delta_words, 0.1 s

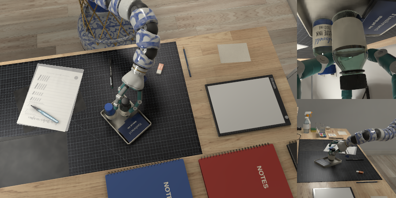R -100 971 349, -43 59 -68, 49 -48 -73, 60, tips 0 -28 147, 34 21 150, -39 23 146. Camera 1819, 1 93 36, 100 -1 0

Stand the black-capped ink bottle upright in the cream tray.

R left 1 close 15t500504499i493494498m500500500
